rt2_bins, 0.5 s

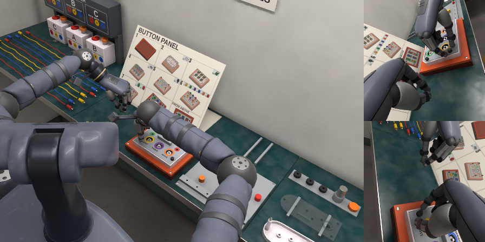R 539 211 911, 2 3 -100, 74 67 3, 8, tips 15 30 124, 15 63 126, 6 43 71, -10 41 62, -22 40 57. L 595 329 931, 5 -17 -98, -28 94 -17, 0, tips 14 -42 124, 17 -53 126, 6 -43 69, -10 -41 61, -21 -40 55. Camera -136 -293 1724, 67 34 -66, 51 -86 6

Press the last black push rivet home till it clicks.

0 124 95 149 127 128 138 216 128 126 128 128 130 128 128 129 131 128 128 130 128 128 129 109 87 131 142 133 152 255 128 128 128 129 127 128 128 128 128 128 128 128 128 128 128
